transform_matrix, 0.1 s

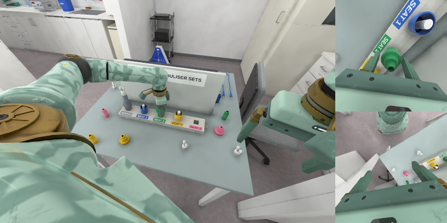R 344 -48 330, 0 0 -100, -12 99 0, 110. L 460 370 69, 0 -1 -100, 64 77 -1, 61. Base. Head 39 48. Camera 119 50 577, 52 42 -74, 63 -78 0
right matrix: -0.993 -0.116 0.001 0.344 -0.116 0.993 0.001 -0.048 -0.001 0.001 -1.000 0.330; gripper: 0.110
left matrix: -0.769 0.640 0.004 0.460 0.640 0.769 -0.010 0.370 -0.009 -0.005 -1.000 0.069; gripper: 0.061
base: 0.000 0.000 0.000
head: 0.676 0.839

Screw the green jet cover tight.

left matrix: -0.773 0.634 0.004 0.460 0.634 0.773 -0.010 0.370 -0.009 -0.006 -1.000 0.069
